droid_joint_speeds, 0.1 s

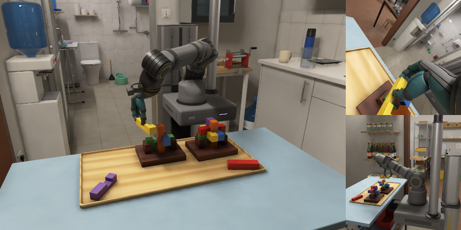R joints 6 64 -64 54 21 102 113, 410 -321 963, 2 0 -100, -98 -21 -2, 31, tips 13 17 105, 18 60 105, 4 61 105. Torso joints 525. Base. Camera 1185 -461 1274, -89 29 -35, 31 95 0

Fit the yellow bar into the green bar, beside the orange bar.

[-0.11, 0.03, 0.03, 0.30, 0.18, 0.03, 0.51, 0.79, 0.000, 0.000, 0.000, 0.000, 0.000, 0.000, 0.000, 0.000, 0.000, 0.000, 0.000, 0.000, 0.00]
